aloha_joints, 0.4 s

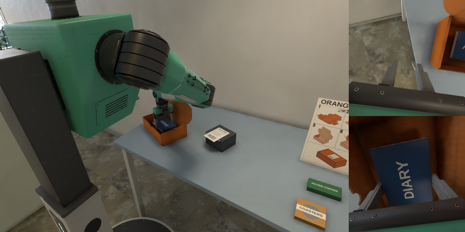R joints 56 -3 -92 65 58 -76 6, 530 123 55, 0 0 -100, 91 -41 0, 95. L joints 22 53 -32 105 54 -79 7, 557 370 177, 23 -10 -97, -41 -91 -1, 37. Torso joints 810. Base. Camera -272 -607 712, 68 55 -49, 59 -80 -8
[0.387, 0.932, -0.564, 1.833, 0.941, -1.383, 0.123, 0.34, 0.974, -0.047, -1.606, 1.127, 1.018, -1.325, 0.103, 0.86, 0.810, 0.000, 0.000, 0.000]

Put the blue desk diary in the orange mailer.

[0.388, 0.932, -0.564, 1.834, 0.942, -1.384, 0.123, 0.34, 0.925, -0.073, -1.622, 1.032, 0.989, -1.255, 0.063, 0.96, 0.810, 0.000, 0.000, 0.000]
